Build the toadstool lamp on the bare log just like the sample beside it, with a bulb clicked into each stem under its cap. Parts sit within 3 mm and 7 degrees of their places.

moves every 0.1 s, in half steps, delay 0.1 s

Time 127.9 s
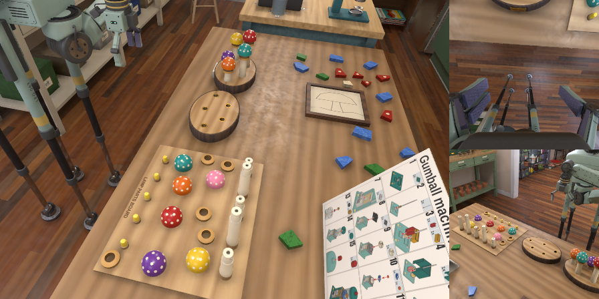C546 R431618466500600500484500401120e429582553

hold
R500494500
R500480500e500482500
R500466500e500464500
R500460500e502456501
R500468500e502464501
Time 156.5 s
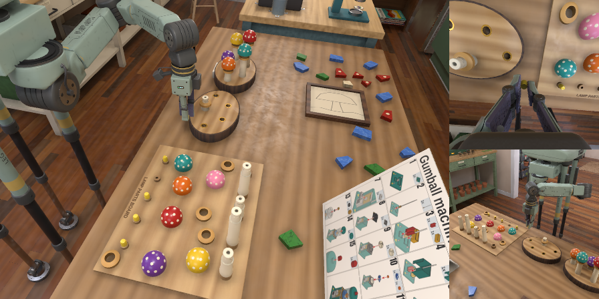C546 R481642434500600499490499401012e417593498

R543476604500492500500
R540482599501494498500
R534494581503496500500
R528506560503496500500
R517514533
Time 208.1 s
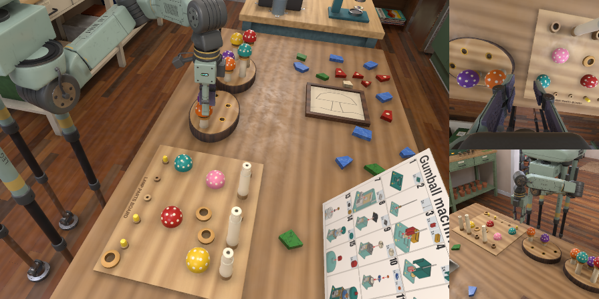C546 R496625412500600500492500400036e443584482

R516494388498504499500e565470429
R516494388498504499500
R518494389498506499500
R519494388
R518494389498504499500
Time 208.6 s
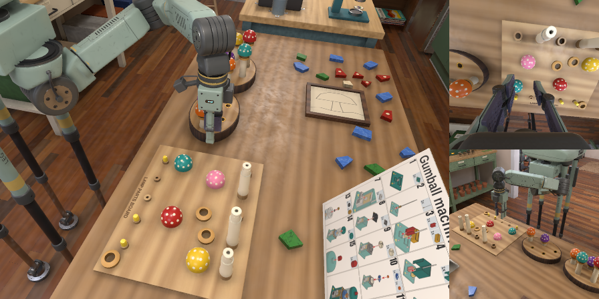C546 R501624382500600500488500401036e460579461

R516494388498504499500
R516494388498506499500
R517494386
R519494388500504500500
R519494388498504499500
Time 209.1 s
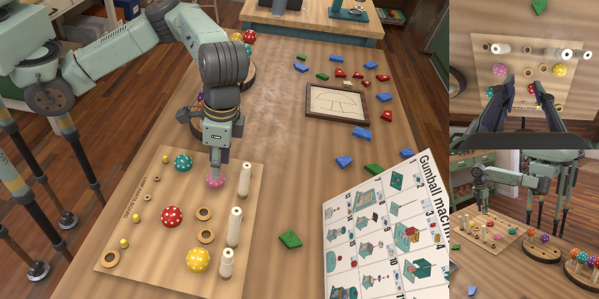C546 R504622356499600500485500401036e470577441

R516496391498504499500
R518500389498504499500
R518510389498506499500
R516534401
R514556415500504497500
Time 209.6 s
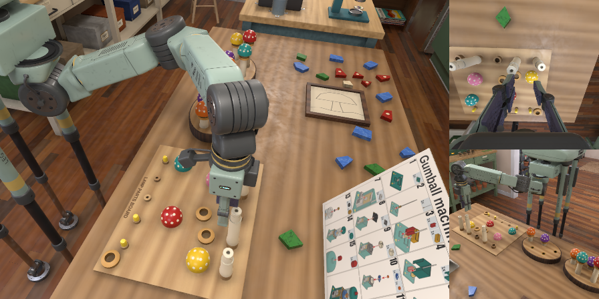C546 R509624325499600500480500402036e476580407

R511564447
R506560474498502499500
R504542495
R503524500
hold
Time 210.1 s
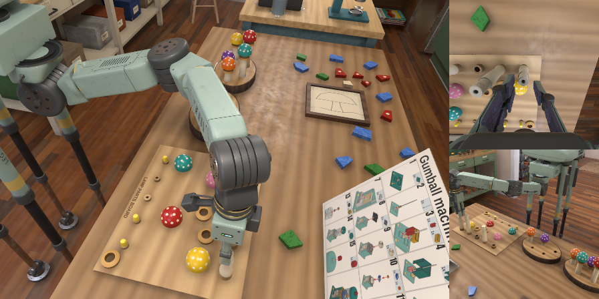C546 R510636317500600500479500402036e478587401

hold
hold
hold
hold
R499522502500500500493
R500542503e504510508
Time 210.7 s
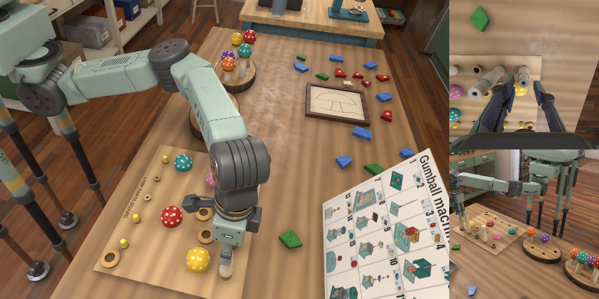C546 R510637317500600500479500402036e478587401

R500546503
R502532501
R499518502
hold
hold
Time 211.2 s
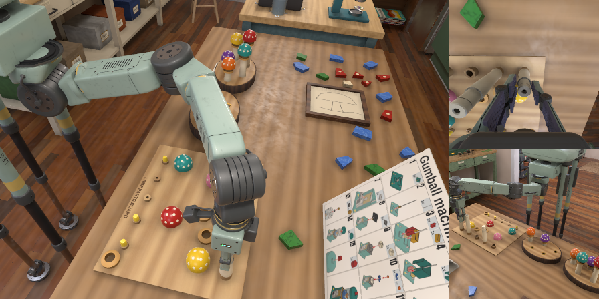C546 R510645318500600500479500402029e479590402

hold
R500500500500500500484
hold
hold
hold
hold
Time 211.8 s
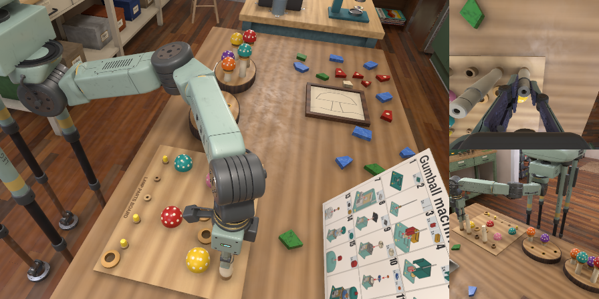C546 R510645318500600500479500402021e479590402

hold
hold
hold
R500486500
R500464500
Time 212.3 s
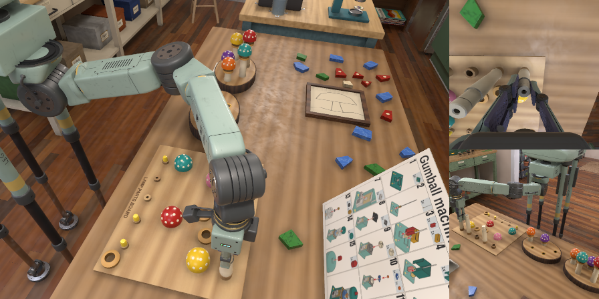C546 R510645318500600500479500402020e479590402

R500436500
R500410503500498500500
R501396508500496500500
R498386514500494500500
R498388527500492500500
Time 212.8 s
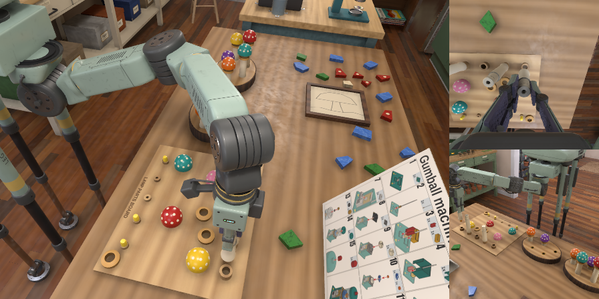C546 R510625319500600500481500402020e476582401

R496392541500492500500
R497408566500492500500
R496432588502492501500
R496464607502492501500
R494492615502492501500
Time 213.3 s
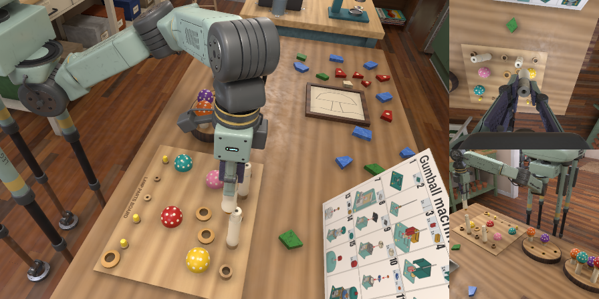C546 R509602335500600499488500401020e471571409

R493510617502494501500e484492615
R493516620502492501500
R493518617502492501500
R493518617502492501500
R494518618502494501500
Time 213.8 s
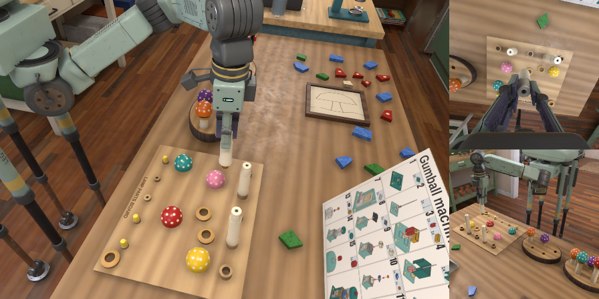C546 R508604365501600500495500400020e467569438

R493518620500494503500
R493518620500492503500
R494516618500492500500e448514587
R494516618500492500500
R493516617502492501500
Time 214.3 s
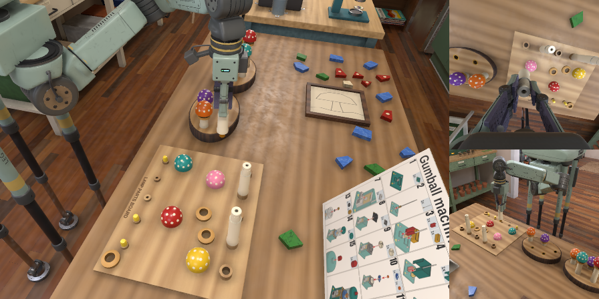C546 R506608396501600499502499400020e456573463

R493516617502492501500
R494516618502494501500
R493514617500494500500
R493514614502492501500e441520552
R493516617502492501500e440518546
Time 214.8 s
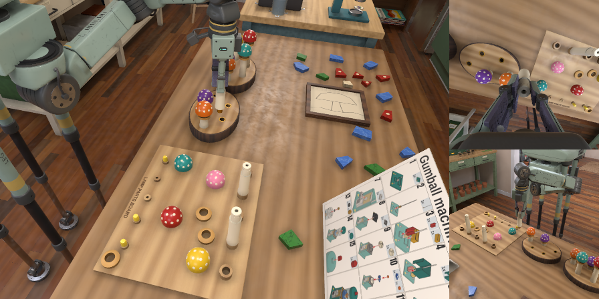C546 R504612426500600499508499400020e441580481

R494516618502492501500e445520540
R494516618500492500500e444524539
R494514618501492498500e441504529
R493518614503492500500e439492522
R491524613503492500500e449500520
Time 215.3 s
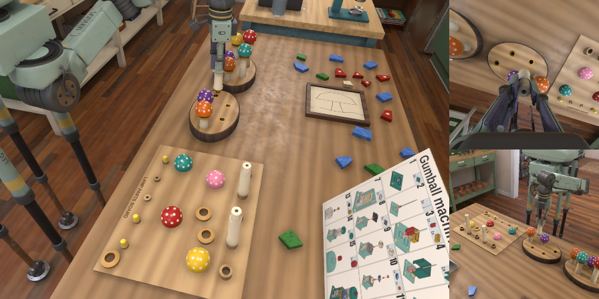C546 R503616457500600499515499401020e426585492

R494540610500492500500e458522522
R495560595500494500500
R496574570500494500500
R497570537501496498500
R500556516
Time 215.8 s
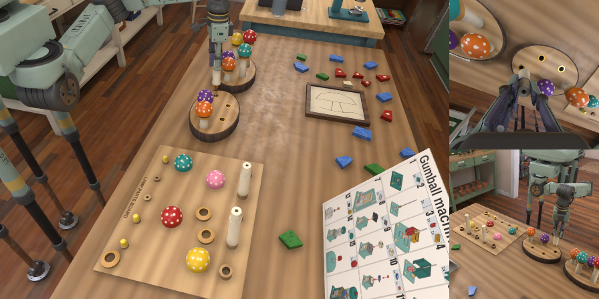C546 R501630481500600499521499402020e416590497

R500532503
R500514500
hold
hold
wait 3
R500508500
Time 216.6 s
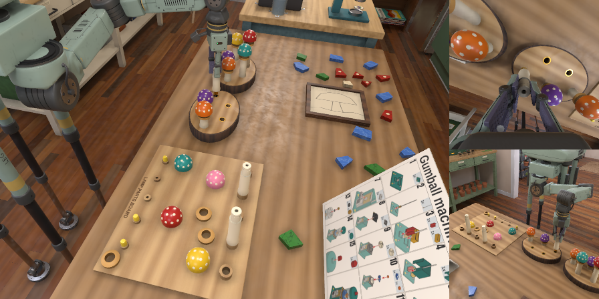C546 R501636482500600500521500402020e414595499

R500518500
R499526502
R499528502
R500524500
R501518498500498500500
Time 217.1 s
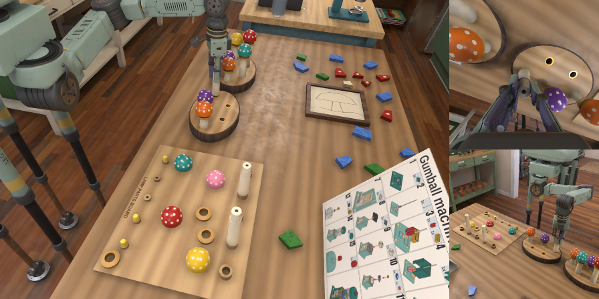C546 R501642482500600500521500402020e414597500

R500508500
hold
R500502500
hold
R500502500500500500510
R500502500500500500509
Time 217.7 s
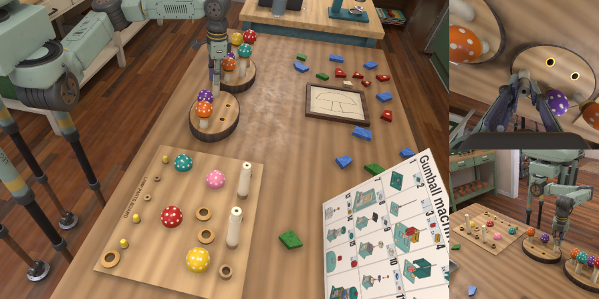C546 R501643482500600500522500403020e414598500

hold
hold
hold
hold
R500474500500500500527
R498446499500502500500
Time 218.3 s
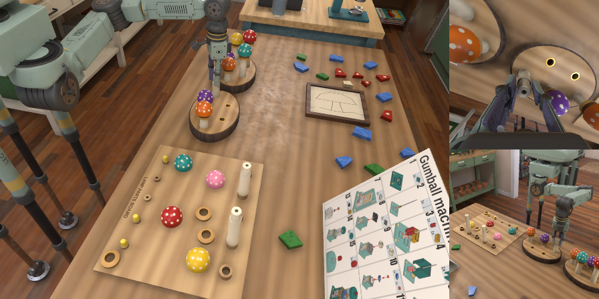C546 R501644482500600500522500403029e414598500

R499420492500506500500
R500410482500510500500
R499414455500516500500
R497430429500520500500
R496466405500520503500
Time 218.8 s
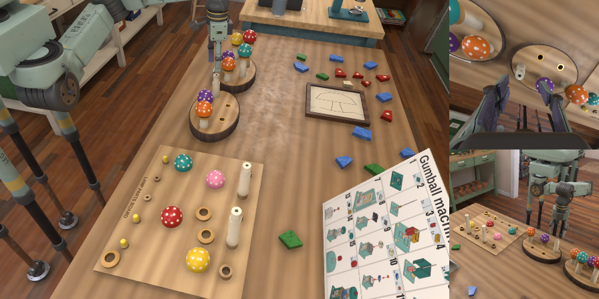C546 R501625477501600500516500401056e416589497

R498496394499520502500
R496520390500520500500e530496489
R495528391500520500500e532496487
R495532391499520502500
R498532394497520500500
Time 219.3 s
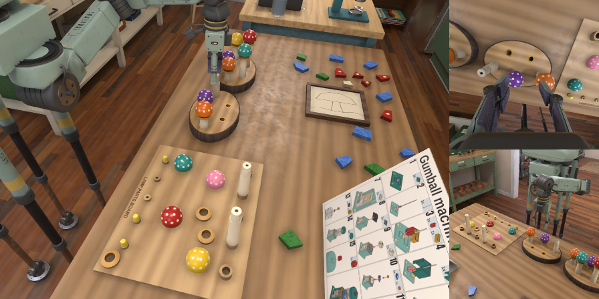C546 R500623451500600501497501400056e424585493

R497532392498520499500
R497530392498520499500
R495530394499520502500
R495530391499520502500
R495530391500520500500
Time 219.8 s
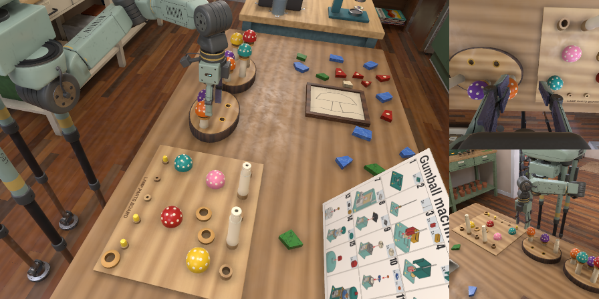C546 R499632423500600500479500402056e438587487

R497530392498520499500e561498452
R495530394498520499500
R495530394497520500500
R497530392499520502500
R498532391500520500500
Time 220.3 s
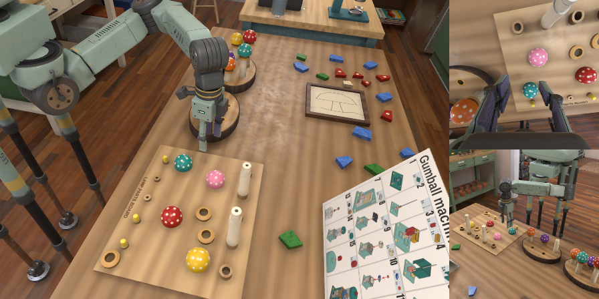C546 R497639395500600501462500408056e455587473

R497532392498520499500
R495532394498520499500
R495538397498520499500
R496544405498518499500
R498548428498514499500
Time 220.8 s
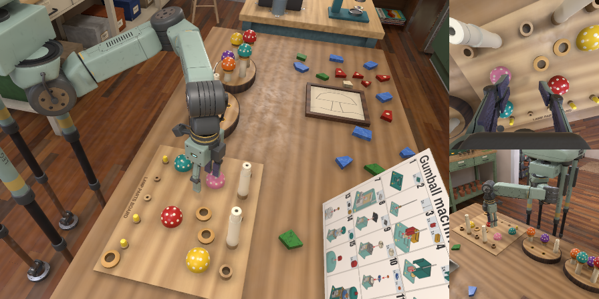C546 R496648367500600501446501416056e470590453

R499546455498510499500
R500534482
R500520494
hold
hold
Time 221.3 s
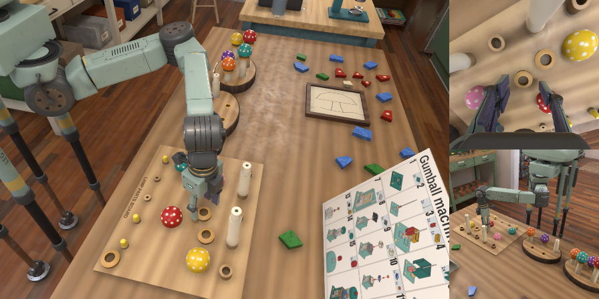C546 R496658356500600500439500420056e476595444

hold
hold
hold
R500516503500500500492
R502532504
R500534503
